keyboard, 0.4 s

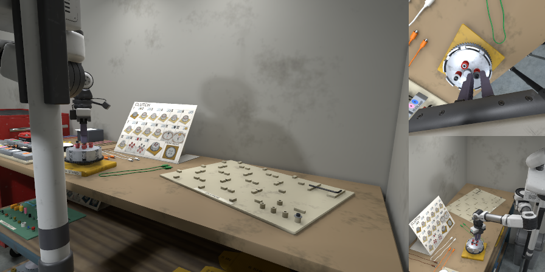R -460 175 985, 0 100 0, 47 0 -89, 16. Base. Camera 299, 1 14 99, 100 -4 0

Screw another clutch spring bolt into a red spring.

> x14
